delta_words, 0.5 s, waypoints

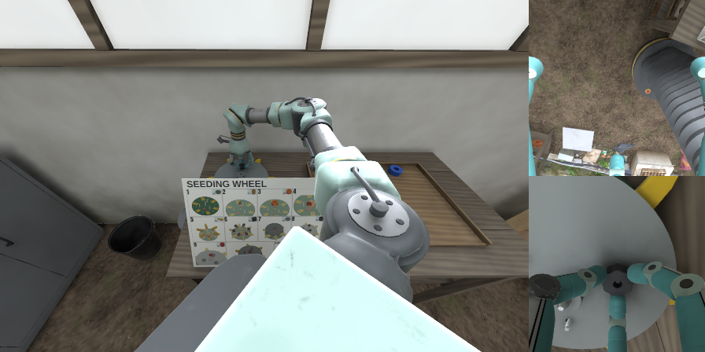R -103 553 604, 0 100 0, 75 0 66, 26, tips 0 -20 146, 19 10 146, -18 11 146. L -482 236 75, 0 100 0, 64 0 77, 142, tips 0 82 147, 71 -41 147, -71 -41 147. Base. Head -50 46. Camera 1445, 0 72 69, 100 0 0

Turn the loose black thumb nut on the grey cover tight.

R right 0 cw 80 close 15t500509497i488496495m509493495 L right 0 B500500500
